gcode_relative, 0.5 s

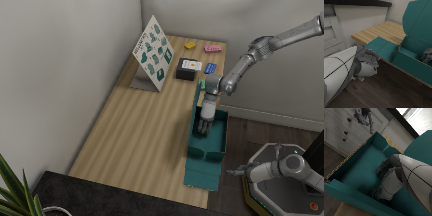R 646 37 799, 5 0 -100, 20 98 1, 53, tips 13 16 134, 25 86 135, 6 84 135, -11 85 131. L 501 255 805, 32 -60 -73, -80 -59 13, 0, tips 27 -85 102, 31 -119 131, 5 -44 70, -11 -40 63. Base. Camera 817 812 1806, 5 -66 -75, -100 -7 0

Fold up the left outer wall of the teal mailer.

T1 G91 G1 X0.6 Y-0.4 Z-0.5 A0.0 B0.0 C0.0 S54.3
T1 M100 (thumb) 0.9 2.0 0.2
T1 M100 (index) 0.1 -2.0 -0.2
T2 G91 G1 X58.6 Y-20.2 Z-17.2 A-12.2 B2.9 C14.8 S0.0
M100 (base) -0.1 0.0 0.0
